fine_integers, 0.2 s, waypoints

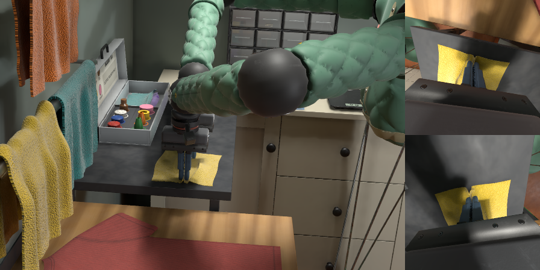R 625 78 13, 0 0 -100, -100 1 0, 3. L 629 217 13, 0 0 -100, 100 -1 0, 3. Base. Camera 476 1702 708, 7 -93 -37, -100 -9 4
62539,7754,1333,-22127,22269,-63,260,62871,21692,1333,22323,22090,-81,251,0,0,0

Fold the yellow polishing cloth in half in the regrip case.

62539,7754,1333,-22122,22301,-32,249,62871,21692,1133,22253,22107,-1,317,0,-3,6
